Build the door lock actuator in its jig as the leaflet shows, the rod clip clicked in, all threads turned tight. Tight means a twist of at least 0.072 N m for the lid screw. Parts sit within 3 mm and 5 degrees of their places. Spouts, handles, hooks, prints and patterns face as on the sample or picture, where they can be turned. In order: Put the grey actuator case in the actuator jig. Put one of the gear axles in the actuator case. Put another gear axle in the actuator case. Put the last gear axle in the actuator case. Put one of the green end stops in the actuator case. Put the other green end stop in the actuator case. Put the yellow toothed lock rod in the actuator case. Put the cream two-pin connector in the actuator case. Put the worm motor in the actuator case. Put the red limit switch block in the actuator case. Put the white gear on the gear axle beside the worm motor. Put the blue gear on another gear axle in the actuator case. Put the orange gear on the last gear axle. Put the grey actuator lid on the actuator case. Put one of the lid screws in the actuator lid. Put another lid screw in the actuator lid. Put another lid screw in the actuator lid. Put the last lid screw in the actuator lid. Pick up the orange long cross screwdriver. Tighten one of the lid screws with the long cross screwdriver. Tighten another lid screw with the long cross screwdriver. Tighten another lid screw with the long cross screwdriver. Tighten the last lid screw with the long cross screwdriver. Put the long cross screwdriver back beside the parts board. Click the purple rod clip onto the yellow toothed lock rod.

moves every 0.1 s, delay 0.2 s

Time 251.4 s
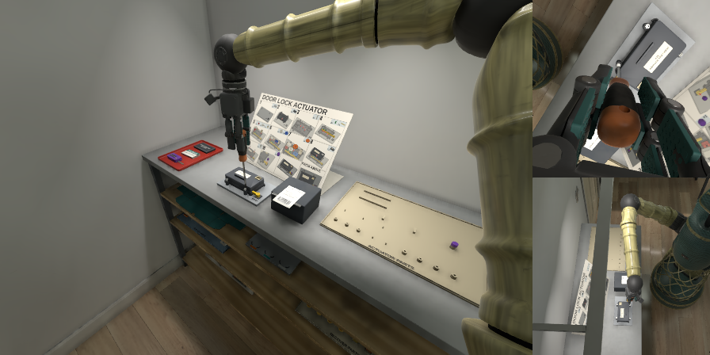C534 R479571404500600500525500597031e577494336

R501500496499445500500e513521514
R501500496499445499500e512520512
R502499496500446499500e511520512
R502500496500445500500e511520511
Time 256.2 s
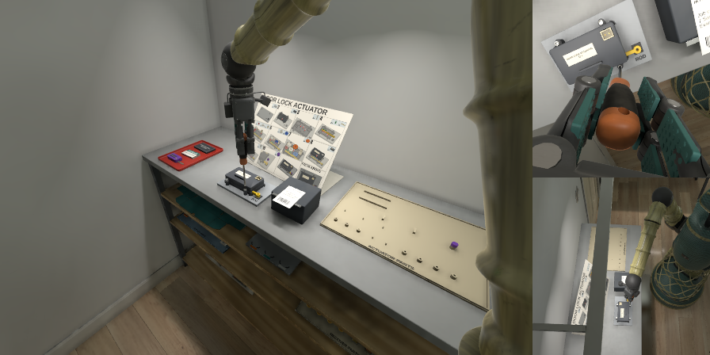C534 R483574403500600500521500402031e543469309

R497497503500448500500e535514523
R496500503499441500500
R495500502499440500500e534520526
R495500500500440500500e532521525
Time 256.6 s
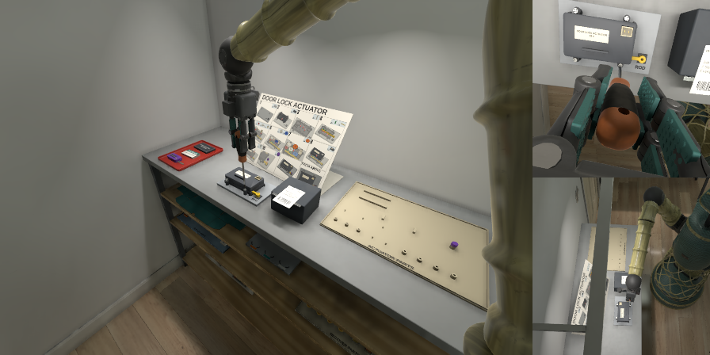C534 R482572404501600500574500433031e552473315

R496499500500441500500e529521523
R496500499499440500500e526523523
R495500498499440500500e523524522
R496500497499440500500e522523520
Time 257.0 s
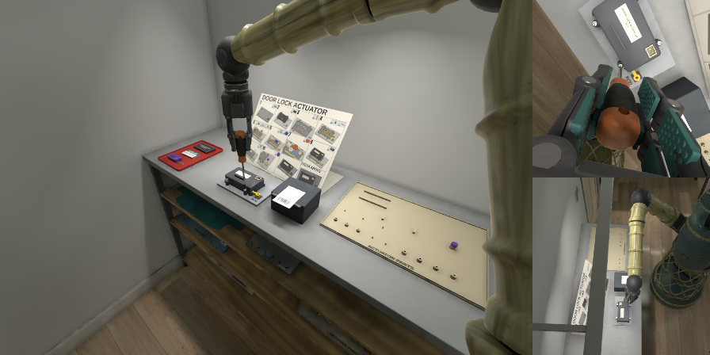C534 R480572405500600501599500516031e566482326

R497500496499441500500e520523518
R498500495500441500500e519523517
R499501496500442500500e517523516
R500500496499443500500e516522515
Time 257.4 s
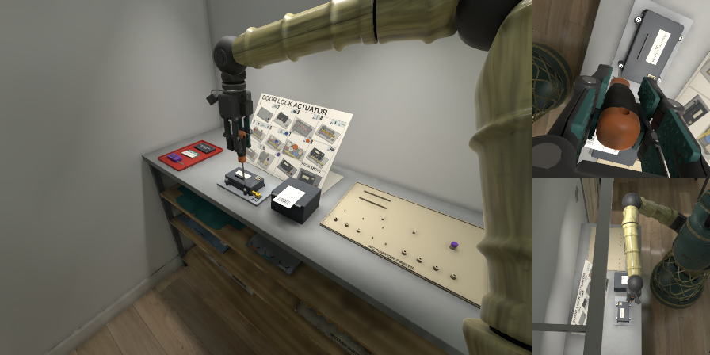C534 R479572403500600500549500587031e575492334

R500500495499443500500e514522515
R501500496500445500500e514521513
R502501496500446500500e512521512
R503500497499445499500e511521512
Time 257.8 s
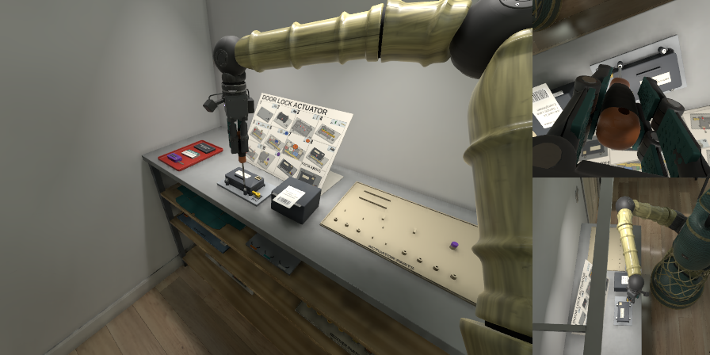C534 R479572401499600500466500594031e582501341

R503500498500445499500
R504500499500446500500e510519510
R504500499499446500500e509521510
R504501500499451500500e507519509
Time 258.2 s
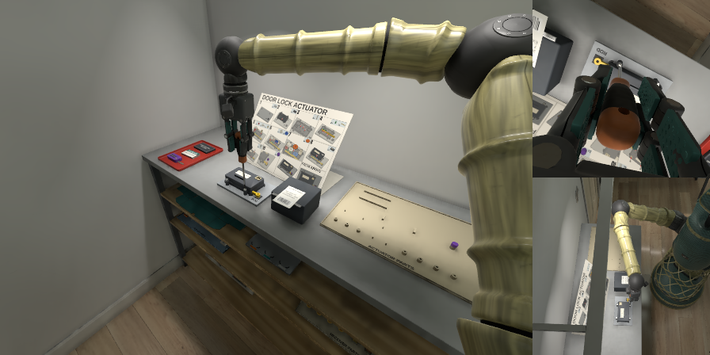C534 R480572400500600500408500539031e588510345

R502505500500466499500e504513507
R500507500500487499500
R498505499500515500500
R496503499501537500500e496489494
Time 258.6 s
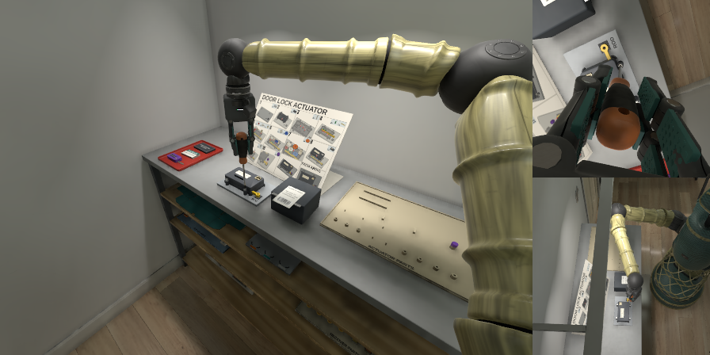C534 R482574400500600500402500480031e591518349

R495504498501548500500e493485493
R495504500500553501500e491482491
R495503501500555501500e490482491
R495503502500555501500e489482491
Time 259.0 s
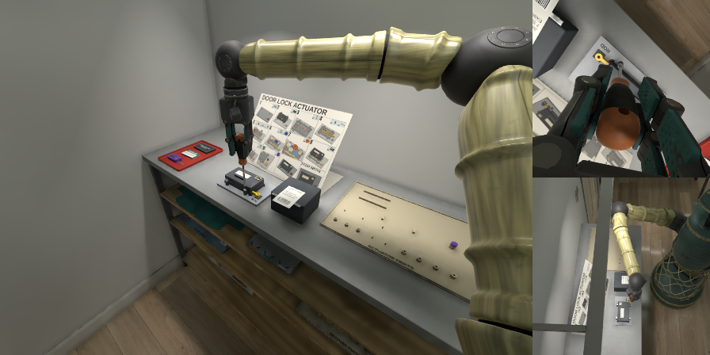C534 R480574400500600501406500534031e589514348

R495503503500556501500e487480490
R496503504500557501500e487480489
R498503505500557501500e486480489
R499503505500558501500e485480488
